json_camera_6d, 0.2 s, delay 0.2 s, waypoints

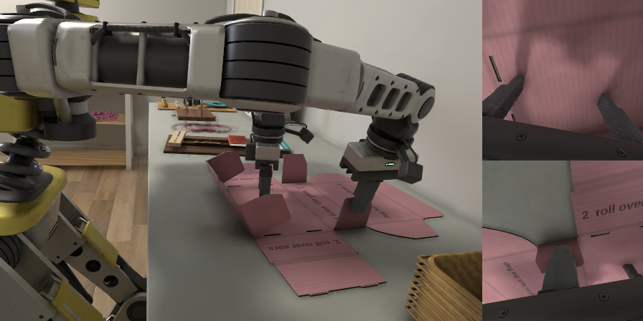R 211 80 649, -16 83 54, -94 3 -33, 0. L 49 72 798, -6 95 30, -5 30 -95, 100. Base. Camera 1098, 8 -95 -30
{"right": {"position": [0.211, 0.080, 0.649], "rotation": [0.286, 0.562, -0.776, -0.944, 0.026, -0.329], "gripper": 0.000}, "left": {"position": [0.049, 0.072, 0.798], "rotation": [0.997, 0.068, -0.027, -0.046, 0.296, -0.954], "gripper": 0.100}, "base": [0.000, 0.000, 0.000]}

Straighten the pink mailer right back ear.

{"right": {"position": [0.197, 0.081, 0.695], "rotation": [0.276, 0.606, -0.746, -0.944, 0.024, -0.330], "gripper": 0.000}, "left": {"position": [0.043, 0.091, 0.805], "rotation": [0.997, 0.080, -0.014, -0.037, 0.297, -0.954], "gripper": 0.100}, "base": [0.000, 0.000, 0.001]}
